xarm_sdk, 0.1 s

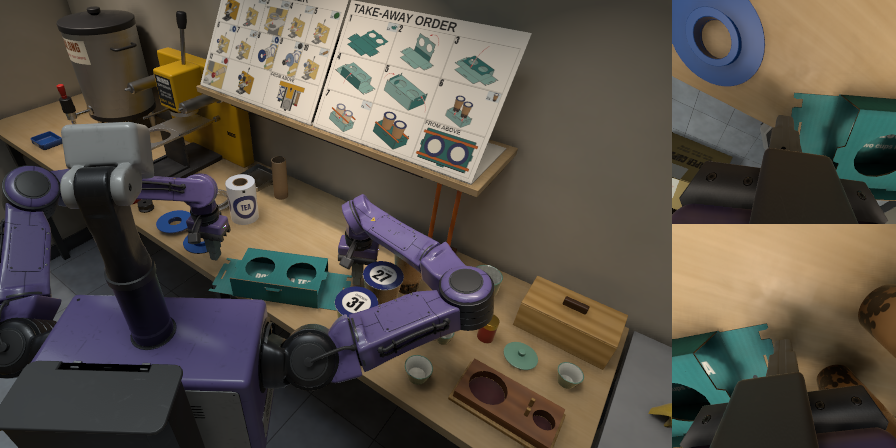R 439 -335 28, 0 0 -100, -16 -99 0, 0. L 498 47 47, 2 -2 -100, -25 -97 1, 0. Base. Camera -397 -297 867, 78 2 -62, 3 -100 1
right.set_servo_cartesian([438.5, -334.9, 28.2, 179.9, -0.2, -9.5])
right.set_gripper_position(0)
left.set_servo_cartesian([497.8, 46.5, 47.0, 179.2, -1.6, -14.7])
left.set_gripper_position(0)
base.move(0.0, 0.0, 0.0)

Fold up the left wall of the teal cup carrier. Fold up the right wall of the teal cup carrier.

right.set_servo_cartesian([438.4, -334.9, 28.0, 179.9, -0.2, -9.5])
left.set_servo_cartesian([499.2, 48.0, 27.8, 179.8, 0.3, -9.2])
